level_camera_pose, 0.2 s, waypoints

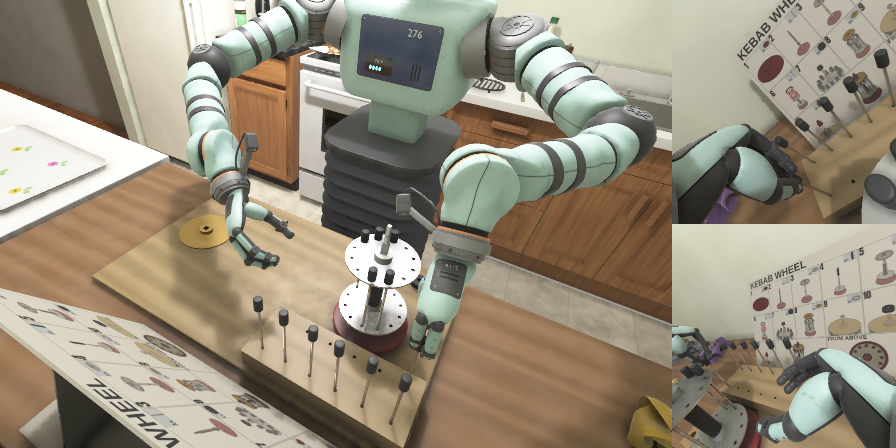R -61 391 425, 87 43 -23, -34 18 -92, 40, tips 13 13 105, 18 66 105, 3 66 105. L 134 385 264, -1 100 0, 32 0 95, 7, tips 13 -29 105, 18 -48 106, 3 -49 106. Base. Camera 541, 5 62 78, 100 -7 0
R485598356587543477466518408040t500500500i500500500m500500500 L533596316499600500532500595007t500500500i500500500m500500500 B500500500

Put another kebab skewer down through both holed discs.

Ri500501500 L533595316499600500532500595000t500496499i500501500m500502499
